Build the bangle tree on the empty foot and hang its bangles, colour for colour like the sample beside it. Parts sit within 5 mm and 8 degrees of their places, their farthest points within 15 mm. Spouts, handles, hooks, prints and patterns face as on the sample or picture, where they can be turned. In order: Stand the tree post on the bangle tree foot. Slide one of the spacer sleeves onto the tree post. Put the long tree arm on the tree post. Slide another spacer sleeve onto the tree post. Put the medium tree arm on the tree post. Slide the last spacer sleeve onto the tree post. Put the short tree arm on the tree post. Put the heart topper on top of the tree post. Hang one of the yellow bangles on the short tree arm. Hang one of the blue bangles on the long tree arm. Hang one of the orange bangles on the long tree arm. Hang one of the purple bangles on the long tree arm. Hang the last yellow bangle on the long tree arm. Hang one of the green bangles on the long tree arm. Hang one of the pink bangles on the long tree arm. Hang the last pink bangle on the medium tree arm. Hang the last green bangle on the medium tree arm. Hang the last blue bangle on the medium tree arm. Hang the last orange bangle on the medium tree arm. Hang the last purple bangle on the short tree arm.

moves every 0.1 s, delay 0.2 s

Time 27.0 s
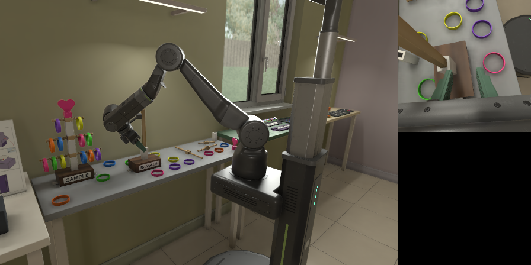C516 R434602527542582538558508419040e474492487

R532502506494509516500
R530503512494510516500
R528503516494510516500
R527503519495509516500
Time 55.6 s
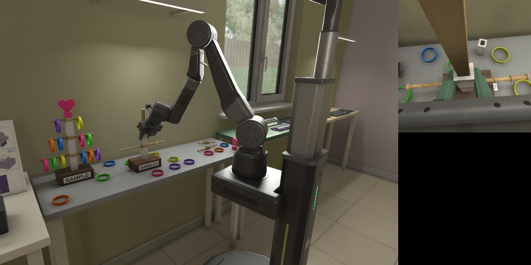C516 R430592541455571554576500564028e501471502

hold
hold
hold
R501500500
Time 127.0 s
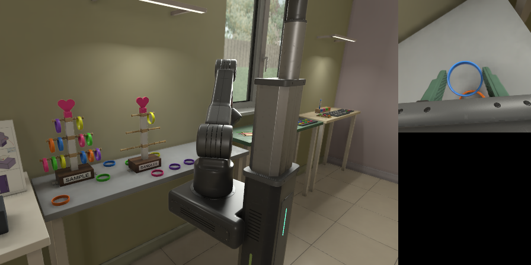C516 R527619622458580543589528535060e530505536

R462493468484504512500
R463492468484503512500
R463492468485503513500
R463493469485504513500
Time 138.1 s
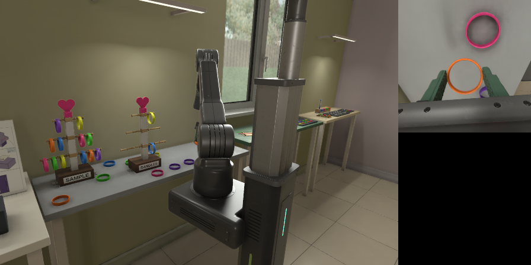C516 R501616590473596489569511428060e507495530

R467492479489498517500
R468492479489498517500
R468492479489498517500
R468492479489498517500
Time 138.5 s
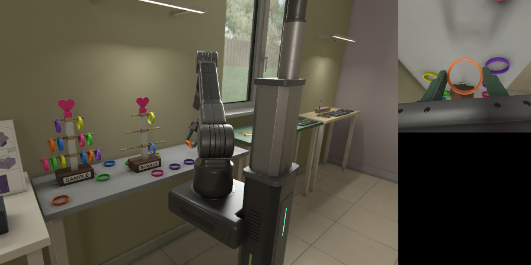C516 R486613581452584473568516429060e507497531

R469492479489497517500
R469491479489497517500
R469491480489498517500
R472491482490498516500
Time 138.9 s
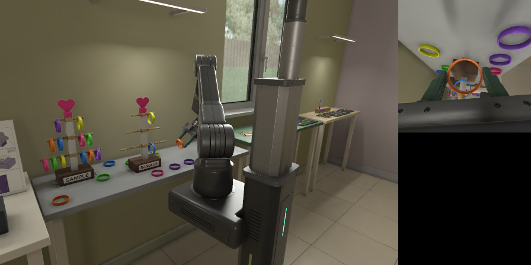C516 R473610573435564459566521428060e506501534

R476492484491498514500
R482493487493499511500
R487495491496499508500
R493497495498499504500
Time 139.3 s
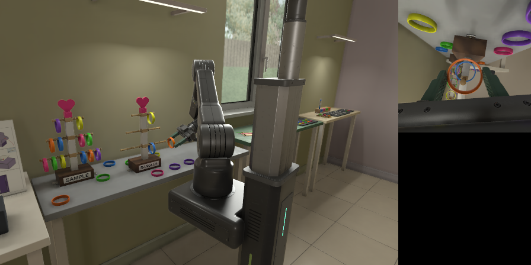C516 R462606566425542449564524427060e503506537

R497498497
R500499498
hold
hold
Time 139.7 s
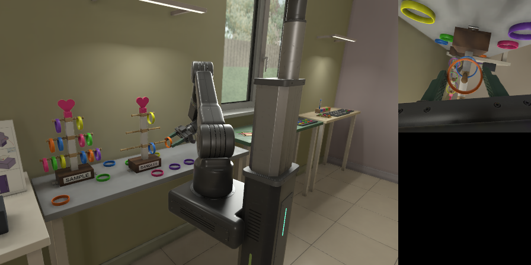C516 R459605564423537447563526427060e502508538

hold
R494500494500500501500
R486500488
R478500481
R474500478
R476501479500501501500
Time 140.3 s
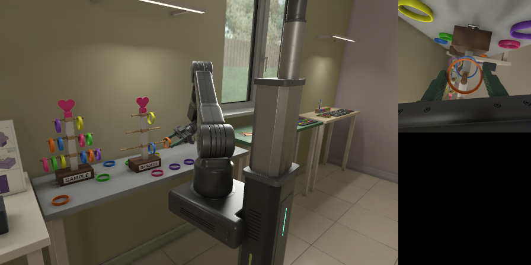C516 R456606562423536447563526427060e501507538

R481503483
R489505489
R495506495
R499504498
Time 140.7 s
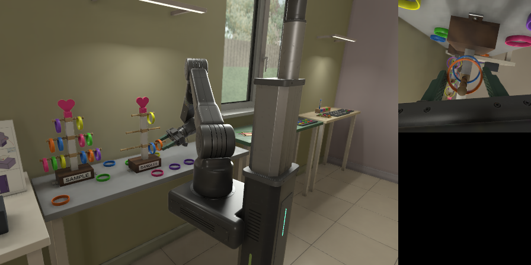C516 R447607554422535448562526426060e495505535

hold
hold
R500499499
R500499499500500500516
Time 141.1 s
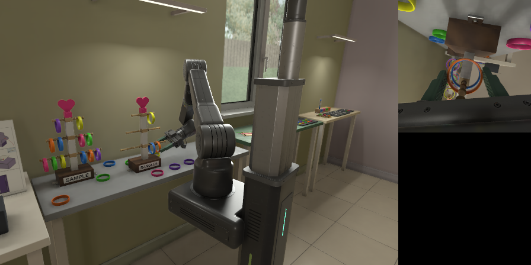C516 R445609553422535448562526426060e494506536

hold
hold
hold
hold
hold
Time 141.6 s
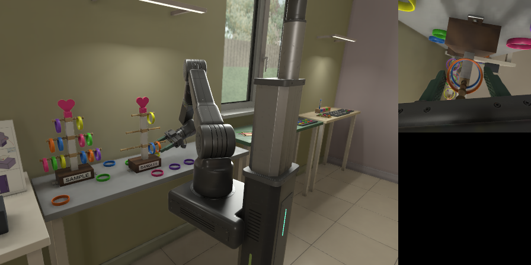C516 R445608553422535448562526426075e494506536

hold
R506498503
R512497507500501498500
R517504509500505494500
R518512508500508490500
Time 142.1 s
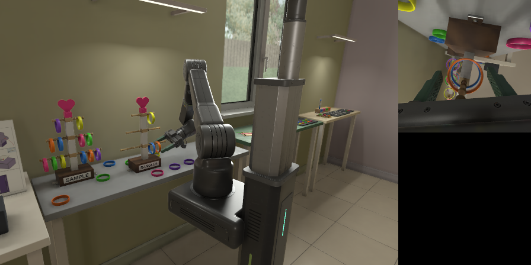C516 R446608553422535448562526426076e494506536

R519516502499511487500
R520516495500511485500
R521513487500511485500
R522511482500512485500
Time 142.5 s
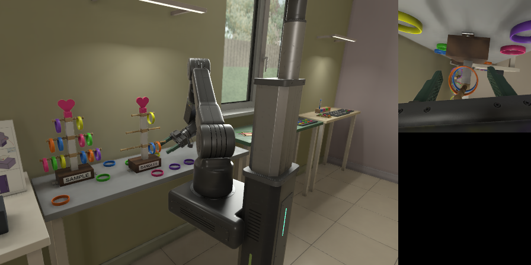C516 R454612557423545456556518419076e499504535

R523509478500512485500
R524507475500511486500
R521505476500509487500
R518504480500508489500
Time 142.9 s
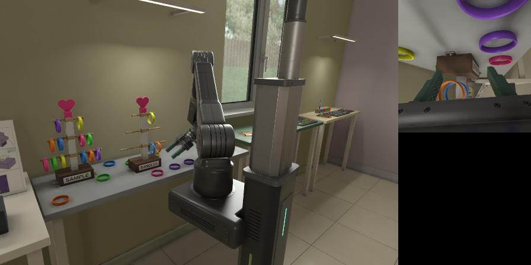C516 R463618550428562469544507411076e502495530

R513503485500505492500
R509502490500503495500
R504501494500502497500
hold
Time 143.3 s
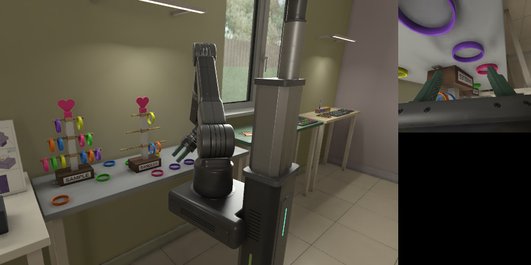C516 R471620542435572477534501406076e504489524

hold
hold
R497505498
R495512497501499500500
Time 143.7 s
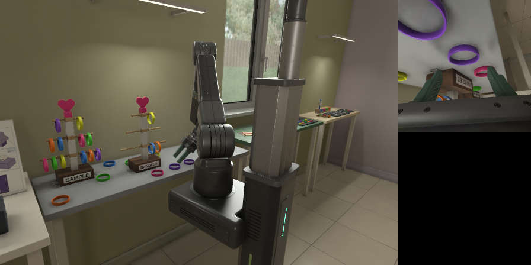C516 R472620541436574478532500405076e504488523

R493517497
R493517497
R495513497
R497509498
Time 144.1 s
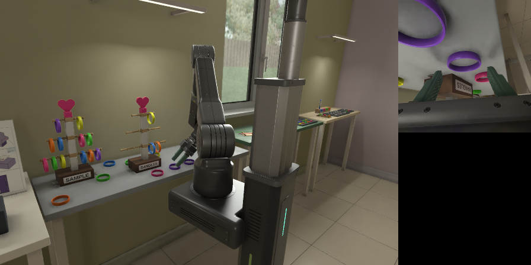C516 R470626540437574478533500406076e502491526

R498504499
hold
hold
hold
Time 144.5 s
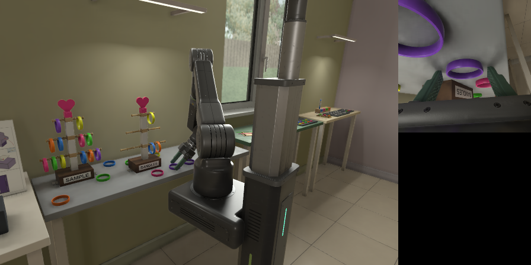C516 R468629540437574478533500406076e500494528

R501499499500500499495
hold
hold
R500500499500500500495
hold
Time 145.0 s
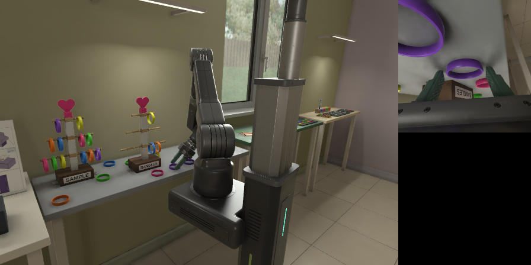C516 R469629540437575478533500406071e500494528

R499499498500500500495
hold
R500499499500500500495
hold
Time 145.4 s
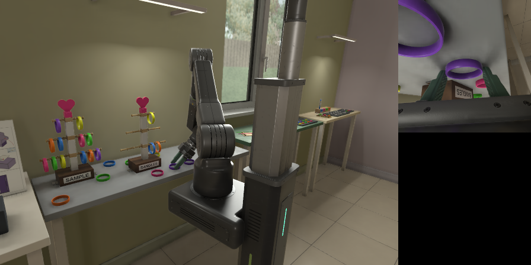C516 R468629540437575478533500406061e500494528

hold
R500495499
R500487499500500501495
R500480500497502502500
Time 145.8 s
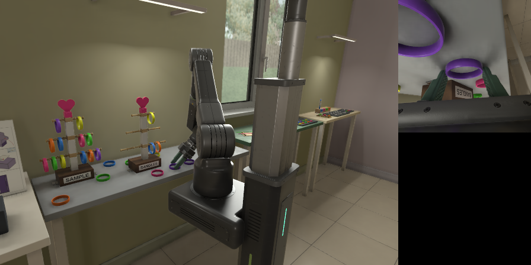C516 R469629540437575478533500406060e500494528

R500478504491505503500
R499482507487508505500
R499489508485509506500
R499492508484509507500
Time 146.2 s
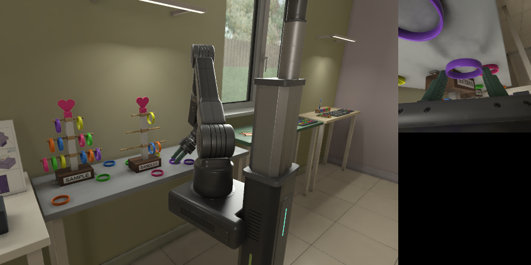C516 R469621541434571475528493404059e502491525

R500493509484509506500
R500493509484509506500
R500493509484509506500
R500493509484509507500
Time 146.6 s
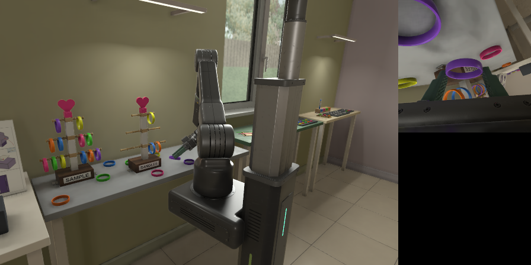C516 R468618545425558469517472406059e506495530

R500493510485509506500
R500493510485509506500
R500492510484509506500
R500493510484509506500
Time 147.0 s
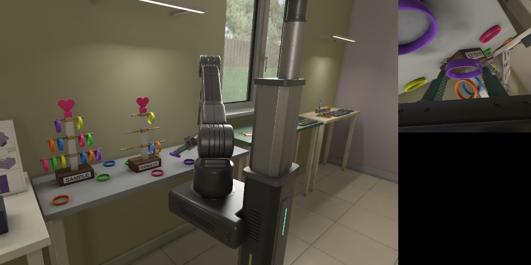C516 R468615550416544468508451413059e510501535

R500492510484509506500
R500492510484509507500
R500492511485509507500
R500493511485508506500
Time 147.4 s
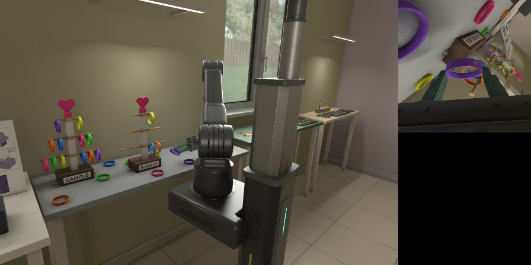C516 R468612555409529471502432427059e514506538

R500493511484508506500
R499492511484509506500
R497492510484509506500
R495491509484509506500
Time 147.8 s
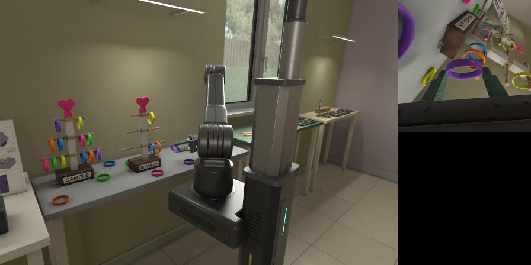C516 R468610560404514477501417445059e518511541

R493492509484509506500
R491492508484509506500
R489492506484508506500
R488493503486508506500
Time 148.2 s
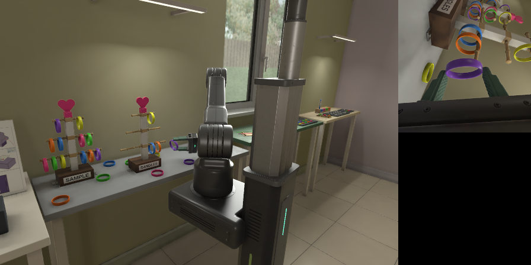C516 R465606564401502488502406466059e520514543

R488494500488507505500
R490496499490505504500
R493497499493503502500
R496498499496502501500
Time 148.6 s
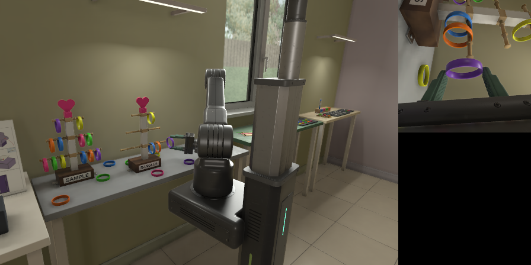C516 R460604566400493500507401485059e518516543

hold
hold
hold
R493500493
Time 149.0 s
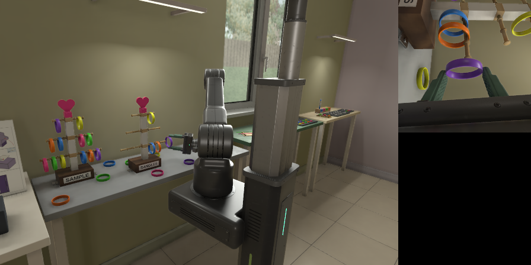C516 R459603566400491503508401490059e517516543

R486501488
R481503485
R482505485
R488507489
R495507494
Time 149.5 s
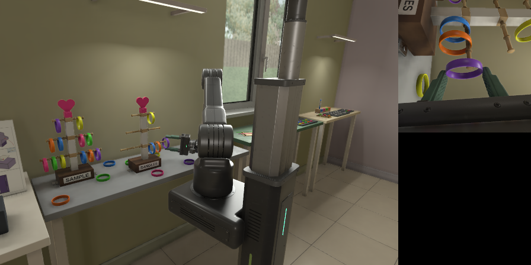C516 R454604562400492503508401490059e514516543

R499505497
hold
R500499499
hold
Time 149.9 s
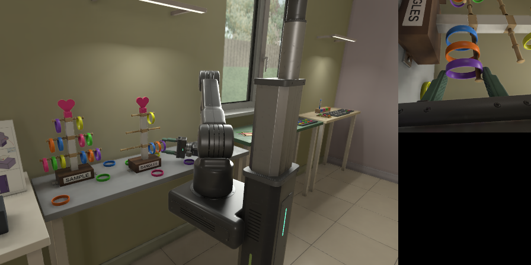C516 R451607559400491503508401490059e511518545

R500499499500500500517
hold
R500499499
hold
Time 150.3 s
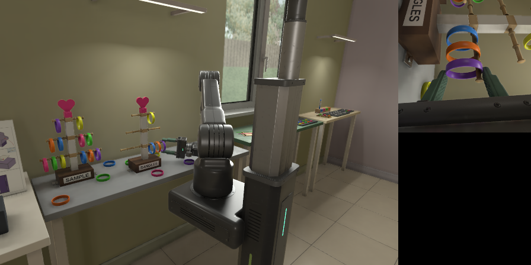C516 R451607559400492503508401490059e511518545

hold
hold
R501499499
R509499499502499501500
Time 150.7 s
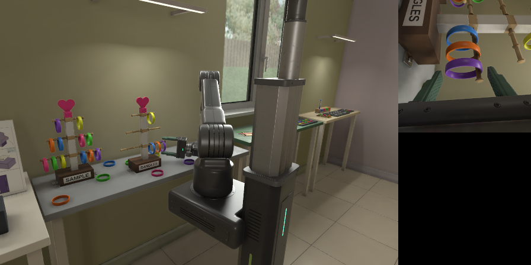C516 R451607559400492503508401490076e511518545

R516499499504499501500
R517496499509498501500
R512493500514496501500
R507493501518495501500
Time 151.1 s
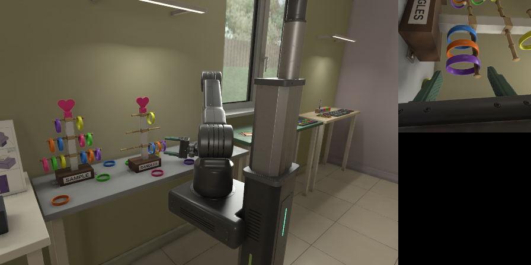C516 R455607560400490501509401486076e514519545

R503494501519495502500
R502495500519495503500
R501497499519495503500
R501498499519495502500
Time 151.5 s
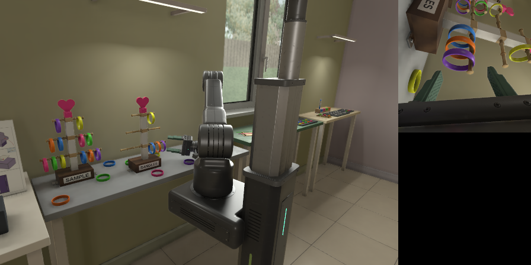C516 R458604560401489492514408462076e516518545

R501499499519495502500
R501499499519495503500
R500500499519495503500
R500500500519495503500
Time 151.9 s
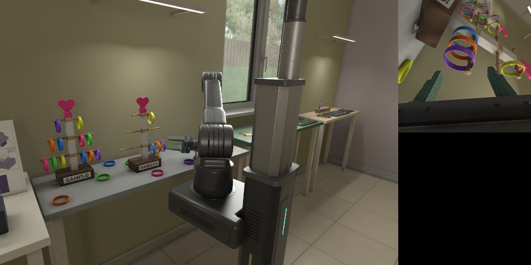C516 R458604561403489481521423440076e514519545

R501500499518495503500
R501501500518495503500
R501501500519495503500
R500501500519495503500
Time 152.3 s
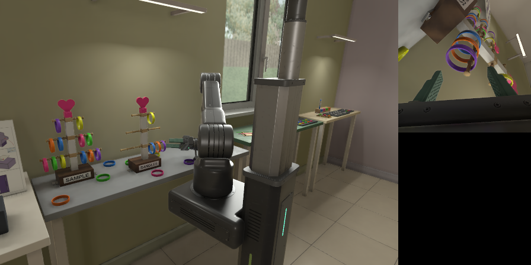C516 R459604561405491471529443423076e513520546

R500501500519495503500
R500502500519495503500
R500502500519495503500
R499502501518495503500
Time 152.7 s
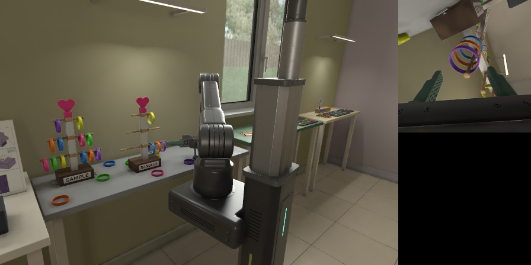C516 R459605561408495462538468413076e511521546

R499502501518494503500
R499503501518494504500
R498503502519494504500
R498503502519494504500
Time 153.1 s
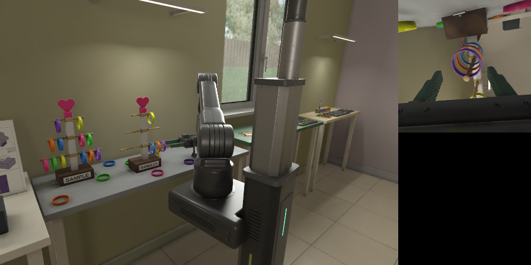C516 R459607562411502454546494411076e509521546

R497502502518494504500
R497502502518494504500
R496502503518494504500
R496502503518494505500
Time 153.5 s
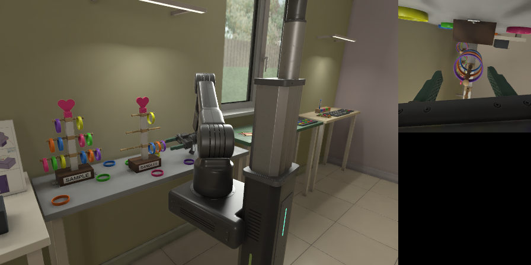C516 R457608564415510448553521418076e506521546

R496502503518493505500
R496502503518493504500
R495502503518493504500
R495503503518494505500
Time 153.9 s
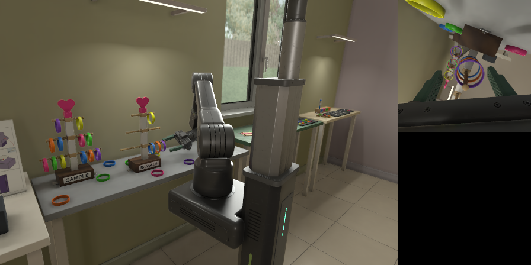C516 R456609566420518443558546432076e503521545

R496503504518494505500
R496502504518493505500
R496502504518493504500
R495503504518494504500
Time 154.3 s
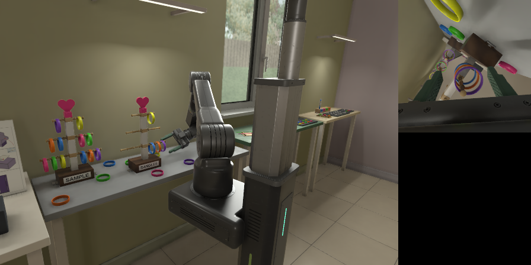C516 R454611568423528442559565453076e500519544

R496502504518494505500
R496502505518493505500
R496502505518493504500
R495503505517493504500
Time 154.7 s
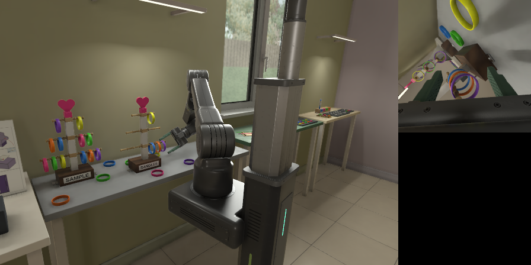C516 R452612570427537443557579478076e497517543

R495502504517493504500
R495502505518494505500
R495502505518494505500
R496502505518493504500
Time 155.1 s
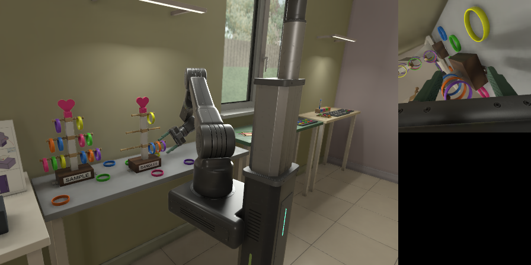C516 R450614572430547447553585505076e495515541

R495502505518493504500
R495502505518493505500
R496502505518493505500
R496502505518493504500
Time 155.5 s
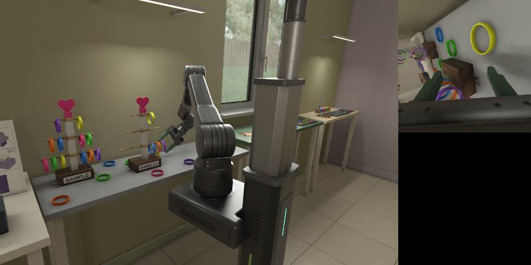C516 R448615575431555453544584532076e493513539

R496502505518493504500
R495502504518493504500
R496502504518493505500
R496502504518493505500
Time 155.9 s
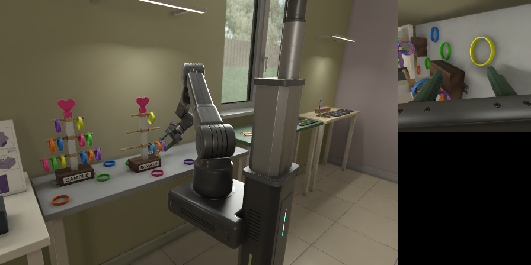C516 R446616578431561461534574558076e492510538

R496502504518494504500
R496502503517493504500
R496502503517493504500
R496502503518493504500
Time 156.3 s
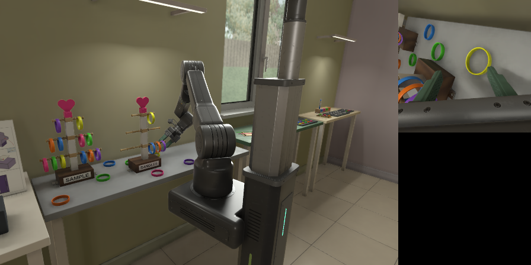C516 R444618580430566471522558578076e491507536

R496501502517494504500
R497500501511496503500
R499500499
hold
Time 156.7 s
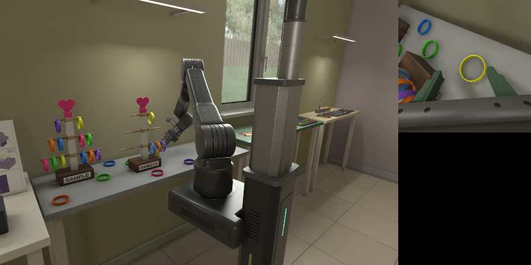C516 R442619581429567480511539592076e490505534

hold
R499500500507497502500
R497501501514494503500
R495501500518493504500
R495501499518493504500
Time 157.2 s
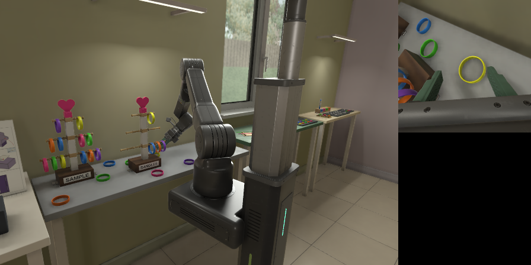C516 R442619581428567482508534594076e490505534

R496500498516494504500
R496499498513495503500
R497499498509496502500
R498500498506497501500
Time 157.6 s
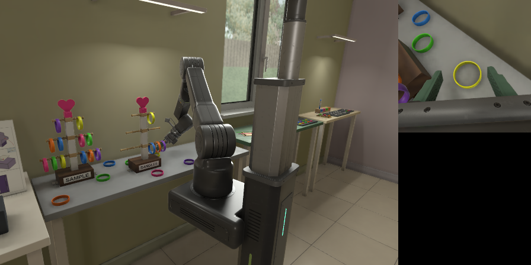C516 R440620581425566491497510599076e490503533

hold
R500499499
hold
hold
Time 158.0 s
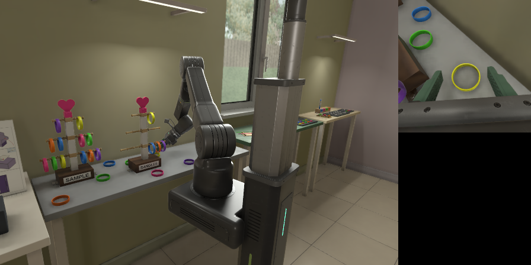C516 R439620581424565494492500600076e490503533

R498505499500500501500
R495512499
R493518499
R492518498
R493514498
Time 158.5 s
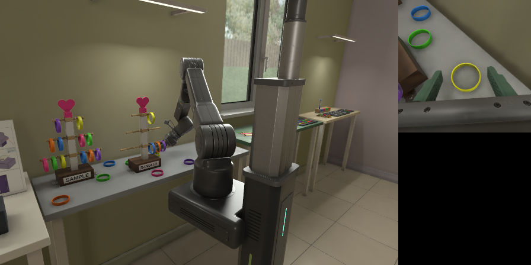C516 R438622581424564494492500600076e490505534

R496508499
R499503499
R500500499
hold
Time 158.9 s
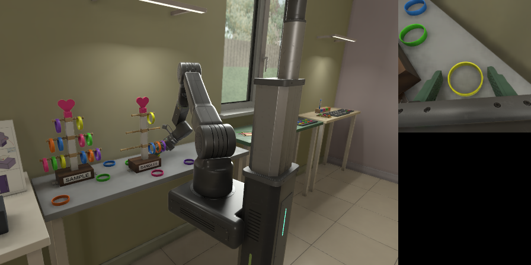C516 R435629581424564494492500600076e487510536

hold
R500499499500500500495
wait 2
R500499499501500500495
hold
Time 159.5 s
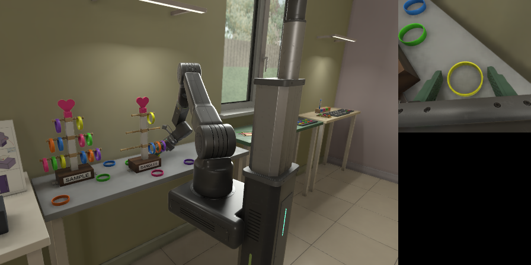C516 R435629581424564494492500600071e487510536

R500499499500500500495
hold
R500499499500500500495
hold
